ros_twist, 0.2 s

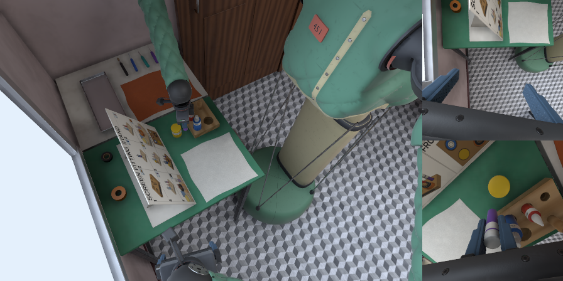R 496 -253 926, 0 0 -100, -42 -91 0, 20. L 714 246 1181, -10 -39 -91, -97 26 0, 110. Base. Camera 701 337 1880, -24 -42 -87, -87 49 0

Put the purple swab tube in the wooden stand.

right_twist: {linear: {x: -0.089, y: -0.174, z: 0.124}, angular: {x: 0.00, y: 0.00, z: 0.00}}
right_gripper: {position: 0.000}
left_twist: {linear: {x: -0.002, y: -0.003, z: 0.002}, angular: {x: 0.00, y: 0.00, z: 0.00}}
left_gripper: {position: 0.110}
cmd_vel: {linear: {x: 0.000, y: 0.000}, angular: {z: 0.00}}
